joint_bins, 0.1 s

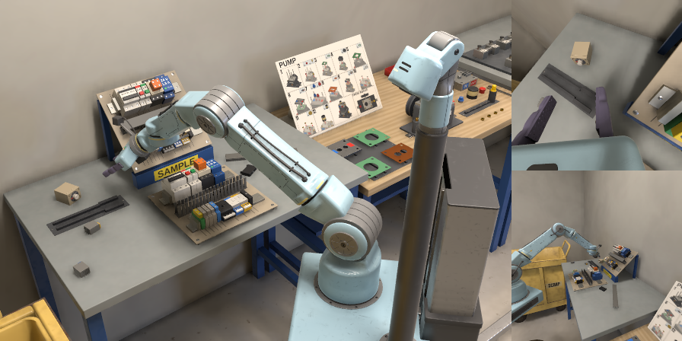R joints 16 51 -22 80 -70 -36 -95, 750 -295 134, 80 -5 -60, -5 -100 2, 64. Torso joints 528. Base. Camera 60 1122 1089, 16 -82 -55, -98 -18 -3

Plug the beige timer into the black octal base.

124 138 127 110 123 141 142 226 128 128 128 128
